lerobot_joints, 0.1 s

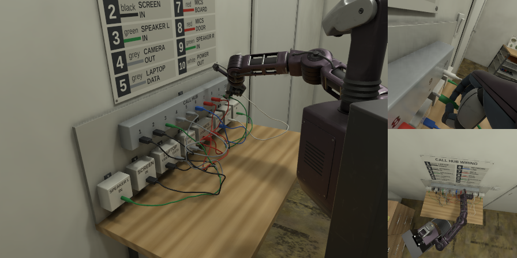R joints 110 -4 -113 54 -102 70 -65, 673 64 1058, 29 29 -91, 71 -70 0, 1, tips 15 28 91, 16 46 92, 6 37 53, -9 37 46, -19 35 43. Torso joints 626. Base. Camera -424 430 1422, 90 -18 -40, -21 -98 -5
{"j1.pos": 110.0, "j2.pos": -3.8, "j3.pos": -113.3, "j4.pos": 53.7, "j5.pos": -102.0, "j6.pos": 70.1, "j7.pos": -65.5, "grip.pos": 1, "thumb_x.pos": 15.3, "thumb_y.pos": 28.2, "thumb_z.pos": 90.9, "index_x.pos": 15.5, "index_y.pos": 45.7, "index_z.pos": 92.1, "middle_x.pos": 5.7, "middle_y.pos": 37.4, "middle_z.pos": 52.7, "ring_x.pos": -8.7, "ring_y.pos": 36.8, "ring_z.pos": 46.3, "little_x.pos": -18.7, "little_y.pos": 34.9, "little_z.pos": 42.5, "t1.pos": 626.0, "forward.pos": 0.0, "left.pos": 0.0, "turn_left.pos": 0.0}

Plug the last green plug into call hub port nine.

{"j1.pos": 110.0, "j2.pos": -3.9, "j3.pos": -113.2, "j4.pos": 53.1, "j5.pos": -101.8, "j6.pos": 70.1, "j7.pos": -65.9, "grip.pos": 0, "thumb_x.pos": 15.4, "thumb_y.pos": 40.1, "thumb_z.pos": 84.8, "index_x.pos": 18.5, "index_y.pos": 33.7, "index_z.pos": 83.1, "middle_x.pos": 5.7, "middle_y.pos": 37.4, "middle_z.pos": 52.9, "ring_x.pos": -8.8, "ring_y.pos": 36.9, "ring_z.pos": 46.9, "little_x.pos": -18.3, "little_y.pos": 34.8, "little_z.pos": 42.6, "t1.pos": 626.0, "forward.pos": 0.0, "left.pos": -0.1, "turn_left.pos": 0.0}
